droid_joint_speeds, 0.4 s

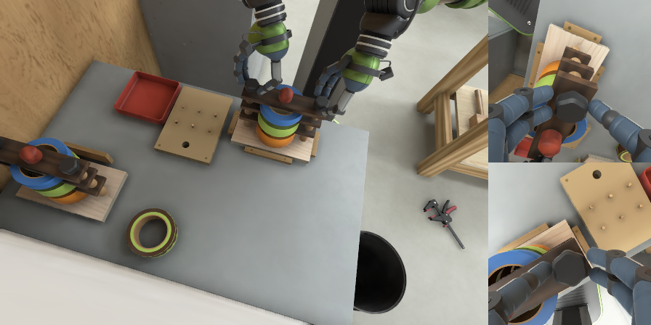R joints -19 -13 114 29 -73 107, 425 -67 1012, 27 -6 -96, -9 -100 4, 36, tips 0 -27 145, 12 26 147, -12 28 147. L joints -29 -23 122 -29 -71 -107, 366 96 1014, 12 -24 -96, 82 58 -4, 35, tips 0 27 145, 12 -25 146, -12 -25 147. Torso joints 832. Base. Camera 820 149 1521, -38 -20 -91, -58 82 6

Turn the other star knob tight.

[0.25, 0.33, -0.32, 0.27, -1.27, -1.54, 0.70, 0.000, 0.000, 0.000, 0.000, 0.000, 0.000, 0.000, -0.004, -0.002, -0.31, 0.35, -0.26, -0.27, -1.37, 1.51, 0.71, 0.000, 0.000, 0.000, 0.000, -0.003, 0.000, 0.000, -0.003, 0.000, 0.000, 0.000, 0.000, 0.000]
